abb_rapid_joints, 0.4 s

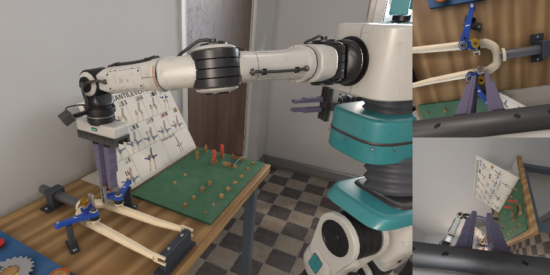R joints 31 44 -60 111 140 -28 -2, 390 50 198, 11 99 0, 0 0 -100, 22. L joints 81 108 -94 69 97 -79 91, 192 746 108, 0 0 -100, 77 64 0, 16. Torso joints 386. Base. Camera -550 754 513, 87 -32 -37, -34 -94 1
T_ROB_R: MoveAbsJ [31.3,44.3,-59.6,111.2,140.2,-27.6,-2.0], vmax, fine, tool0;
T_ROB_R: g_MoveTo 21.9;
T_ROB_L: MoveAbsJ [80.9,107.5,-94.1,69.0,97.1,-79.1,90.7], vmax, fine, tool0;
T_ROB_L: g_MoveTo 16.4;
Set_torso [385.9];
Set_base [0.0,0.0,0.0];

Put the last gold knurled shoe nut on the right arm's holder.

T_ROB_L: MoveAbsJ [80.9,107.6,-94.2,69.1,97.1,-79.0,90.8], vmax, fine, tool0;
T_ROB_L: g_MoveTo 31.4;
